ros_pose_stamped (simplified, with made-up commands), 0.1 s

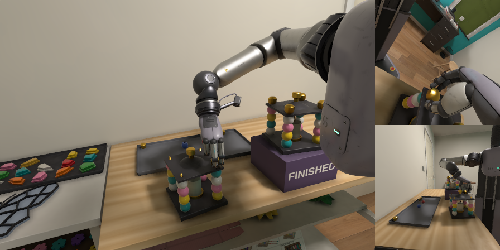R 304 -165 953, 0 0 -100, -18 98 0, 22, tips 10 22 104, 20 55 105, 5 57 105, -9 36 47. Base. Camera 255 316 1239, 22 -91 -36, -98 -20 -9
pose: {position: {x: 0.3037, y: -0.1653, z: 0.9530}, orientation: {x: 0.089, y: -0.996, z: 0.002, w: 0.001}}
gripper: {position: 0.0218}
thumb: {thumb_x: 0.0100, thumb_y: 0.0219, thumb_z: 0.1042}
index: {index_x: 0.0204, index_y: 0.0554, index_z: 0.1054}
middle: {middle_x: 0.0053, middle_y: 0.0572, middle_z: 0.1048}
ring: {ring_x: -0.0089, ring_y: 0.0363, ring_z: 0.0472}
base: {forward: 0.0000, left: 0.0000, turn_left: 0.000}

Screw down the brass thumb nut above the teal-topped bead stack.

pose: {position: {x: 0.3043, y: -0.1649, z: 0.9526}, orientation: {x: 0.378, y: -0.926, z: 0.001, w: 0.002}}
gripper: {position: 0.0295}
thumb: {thumb_x: 0.0105, thumb_y: 0.0169, thumb_z: 0.1042}
index: {index_x: 0.0204, index_y: 0.0610, index_z: 0.1054}
middle: {middle_x: 0.0052, middle_y: 0.0618, middle_z: 0.1048}
ring: {ring_x: -0.0089, ring_y: 0.0358, ring_z: 0.0491}
base: {forward: 0.0000, left: 0.0001, turn_left: 0.000}
